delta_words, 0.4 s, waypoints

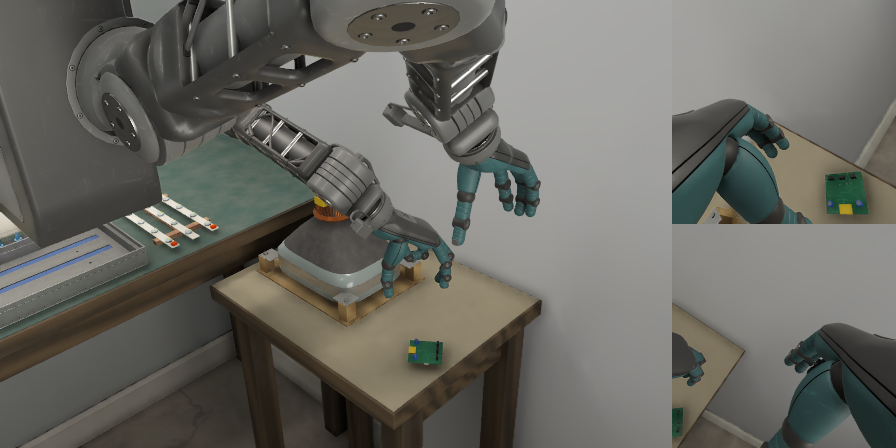R 174 419 757, 0 100 0, 74 0 68, 96, tips 15 -12 123, 21 106 124, 4 106 125, -13 107 122. L 91 584 859, 2 100 1, -96 2 -27, 73, tips 15 -3 125, 24 -91 126, 6 -90 126, -10 -40 66. Base. Camera 714, -3 48 88, 100 6 0

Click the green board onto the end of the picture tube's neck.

R right 0 L right 16 down 75 near 29 cw 25 tipright 1 close 1t500500500i500499500r500500499
